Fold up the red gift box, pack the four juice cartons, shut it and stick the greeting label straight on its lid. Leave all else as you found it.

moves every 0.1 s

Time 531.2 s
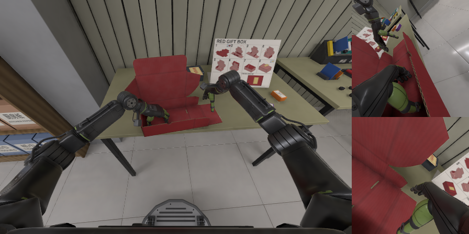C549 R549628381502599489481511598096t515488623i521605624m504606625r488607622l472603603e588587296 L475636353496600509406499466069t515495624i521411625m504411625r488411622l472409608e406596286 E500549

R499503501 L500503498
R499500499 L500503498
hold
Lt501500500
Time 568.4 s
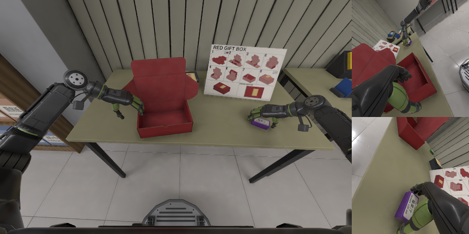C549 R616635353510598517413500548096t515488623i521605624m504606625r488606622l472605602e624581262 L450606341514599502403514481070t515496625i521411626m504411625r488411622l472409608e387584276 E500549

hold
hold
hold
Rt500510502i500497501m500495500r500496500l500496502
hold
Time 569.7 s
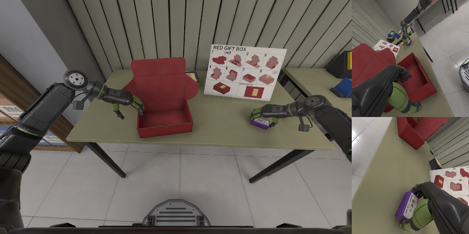C549 R616634352510598517413500548076t515502624i521594625m504593625r487594622l472596607e624581262 L450606341514599502403514481070t515496625i521411626m504411625r488411622l472409608e387584276 E500549

Rt500509500i500497500
Rt500514500i500496501m500499500
Ri500495501m500498500r500499500
Rt499513500i500493501m500496500l500499501
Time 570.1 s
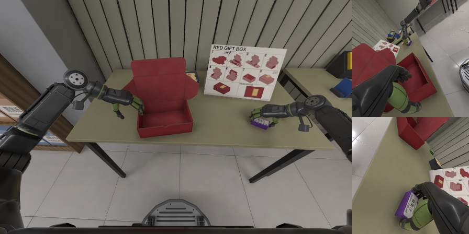C549 R616634352510598517413500548074t515505624i521594626m504594625r487593622l472592608e624581262 L450606341514599502403514481070t515496625i521411626m504411625r488411622l472409608e387584276 E500549

hold
hold
R499489499t500512500e503492500 L489499490
R498479499e504489499 L477499483500499500500
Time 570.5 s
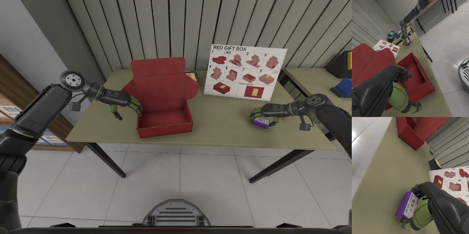C549 R615632352510598517413500549073t515505624i521594626m504594625r487593622l473589609e624580261 L447606339514599502403514481070t515496625i521411626m504411625r488411622l472409608e385584274 E500549

R490470498501498500500 L465499482
R477467498500497500500 L460500486500499500500
R461472498500495499500 L470501494500499500500
R446479499500493500500 L485501500
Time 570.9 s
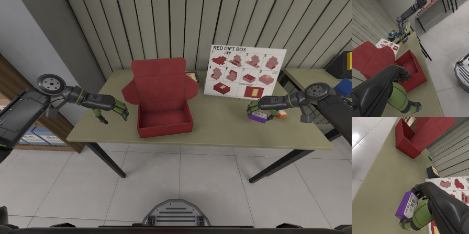C549 R603620352510598519410501543073t515505624i521594626m504594625r487593622l473589609e626576262 L434606335514599503403514480070t515496625i521411626m504411625r488411622l472409608e379581265 E500549

R440484499500492500500
R439486498500492500500
R439487497500492500500
R438487498500491501500e486504523
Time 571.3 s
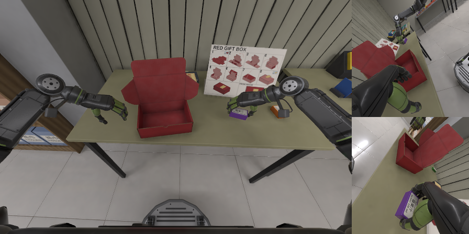C549 R575614352507598519405501532073t515505624i521594626m504594625r487593622l473589609e622579268 L433606335514599503403514480070t515496625i521411626m504411625r488411622l472409608e379581265 E500549

R439488498500492501500
R439489498500492500500
R438491499500492500500
R438492499500492500500
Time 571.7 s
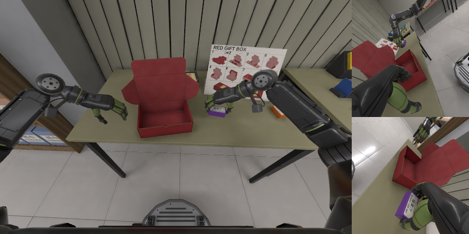C549 R548610352505598520402501520073t515505624i521594626m504594625r487593622l473589609e613581280 L433606335514599503403514480070t515496625i521411626m504411625r488411622l472409608e379580265 E500549

R439493498500491501500
R438493498500491501500 L500499499
R438495498500492500500
R439496499501492500500
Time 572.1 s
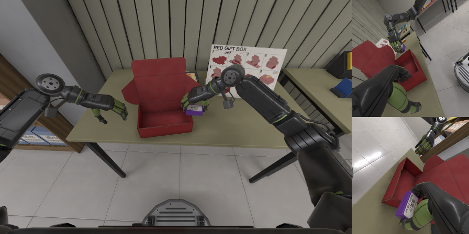C549 R521608352502598520400501507073t515505624i521594626m504594625r487593622l473589609e598582293 L433606335514599503403514480070t515496625i521411626m504411625r488411622l472409608e379580265 E500549

R438497499501491500500
R438498498500492501500e455496523
R439500498500492501500
R441504499501492501500
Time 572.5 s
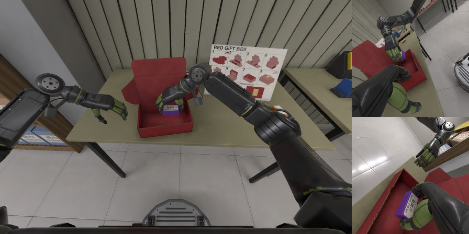C549 R493608351499598520400501494073t515505624i521594626m504594625r487593622l473589609e578581303 L433606335514599503403514480070t515496625i521411626m504411625r488411622l472409608e379580265 E500549

R444509501501492501500
R451515505501493500500
R467522514501496500500
R484529521500498501500
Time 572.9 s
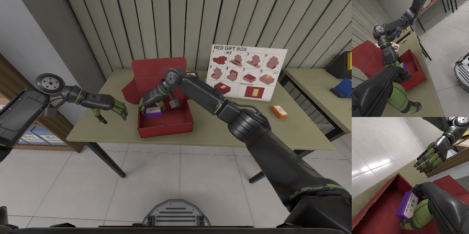C549 R474617356498598520401501485073t515505624i521594626m504594625r487593622l473589609e557581307 L434606335514599503403514479070t515496625i521411626m504411625r488411622l472409608e380580265 E500549

R495533520
R500533515501500501500
R501527508e491503498
R501520502e497499500
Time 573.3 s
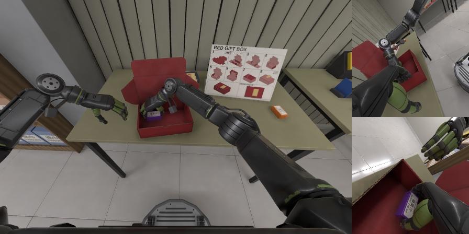C549 R473631361497598520401500485073t515505624i521594626m504594625r487593622l473589609e550584305 L434606335514599503403514480070t515496625i521411626m504411625r488411622l472409608e379581264 E500549

R501512500e499498501
R502508499e499499501
R502503499
hold
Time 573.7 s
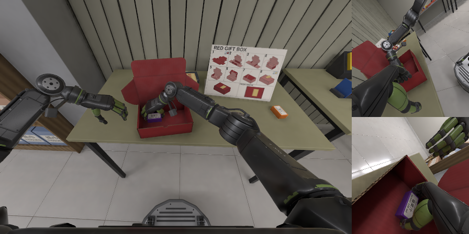C549 R473634362497598520401500485073t515505624i521594626m504594625r487593622l473589609e550583305 L434606335514599503403514480070t515496625i521411626m504411625r488411622l472409608e379580264 E500549

hold
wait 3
R502499498 L502498499
hold
R502499499
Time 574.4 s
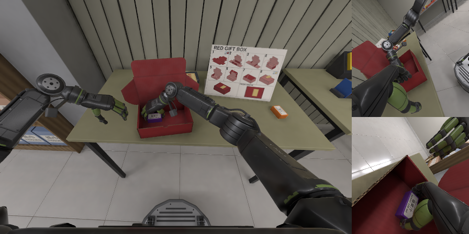C549 R473634361497598520401500485073t515505624i521594626m504594625r487593622l473589609e551583305 L434606335514599503403514479070t515496625i521411626m504411625r488411622l472409608e380581265 E500549

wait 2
Rt500509500i500495500m500497500r501498500l500501500
Rt500503500i500498500m500499500r500499500
Rt500499500i500501500m500501500r500501500
Rt500497500i500503500m500503500r500504500l500503499 L501498499
Rt500495500i500505500m500506500r500505500l500504498
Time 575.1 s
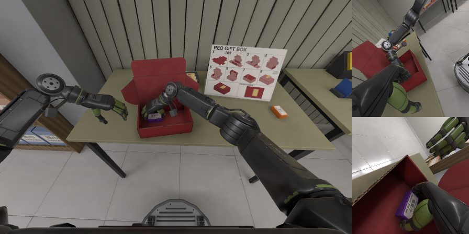C549 R474634362497598520401500485078t515503624i521596625m504596625r487596622l473591608e551583305 L434606335514599503403514480070t515496625i521411626m504411625r488411622l472409608e380581265 E500549

Rt500489500i500507500m500507500r500507500l500509496
Rt500491500i500503500m500503500r500503500
Rt500495500i500499500l499507497
hold
